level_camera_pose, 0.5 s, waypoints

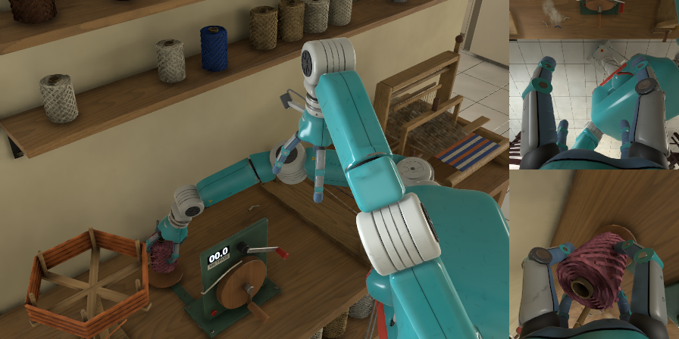R -262 1123 1137, -43 90 10, 47 31 -83, 78, tips 0 -45 123, 46 0 123, 0 46 123, -44 0 123. L 116 579 781, 0 100 0, 8 0 100, 126, tips 0 73 123, 73 0 123, 0 -73 123, -73 0 123. Camera 1239, 0 59 80, 100 -1 0
R435781534457590510547531417078t500500500i500500500m500500500r500500500 L529645445500600500508500600126t500500500i500500500m500500500r500500500

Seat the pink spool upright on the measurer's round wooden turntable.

R433784533456589510547532417063t500510499i478503496m500480497r522503495
